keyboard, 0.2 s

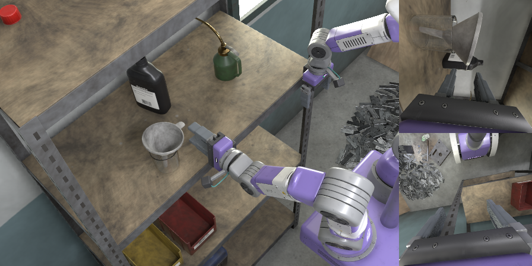R 242 1233 1026, 0 100 0, -71 0 -70, 94. L -133 1064 775, -71 3 71, 6 -99 9, 42. Camera 2419, -9 80 59, 99 11 0

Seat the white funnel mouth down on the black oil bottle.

L> d1 f1 w4 e1 j1
